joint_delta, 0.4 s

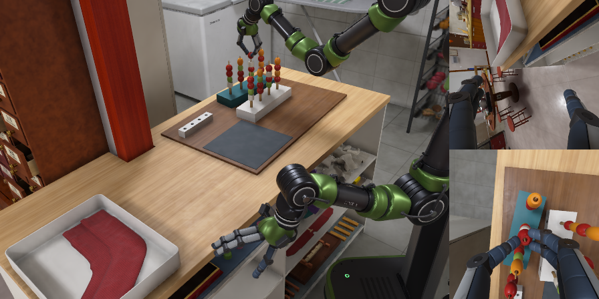R joints 48 39 84 6 -82 158, 508 -711 202, -7 -14 -99, -88 47 0, 12, tips 0 -14 144, 12 15 146, -12 15 146. L joints 15 5 113 0 -104 0, 592 354 102, 78 20 -60, -58 -15 -80, 126, tips 0 75 145, 12 -74 147, -12 -74 147. Torso joints 636. Base. Camera 581 1011 861, 3 -83 -56, -100 0 -6

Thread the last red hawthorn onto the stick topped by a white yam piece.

R509495464520520500488t500504499i500495499m500496499 L498501500499499501500 B500500500
